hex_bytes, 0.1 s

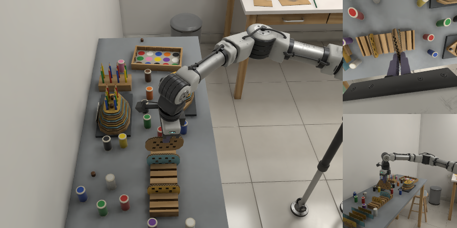R -17 846 713, -11 99 10, -14 -11 98, 6. Base. Camera 1032, 0 72 69, 100 0 0

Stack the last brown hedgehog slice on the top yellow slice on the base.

7AC8B7827783881769F02800800800
